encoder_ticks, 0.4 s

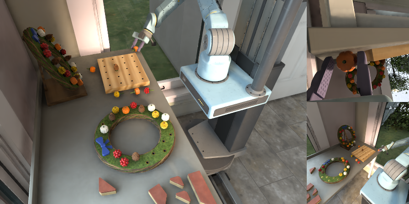R joints 107 66 49 108 -6 37 -118, 323 -397 17, 64 37 -67, -50 87 0, 40. Torso joints 513. Base. Camera 644 758 724, -25 -68 -69, -94 34 0
3265,2803,2605,3277,1981,2473,700,40,513,0,0,2048

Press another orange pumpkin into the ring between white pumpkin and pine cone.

3263,2804,2605,3274,1981,2475,701,0,513,0,0,2048
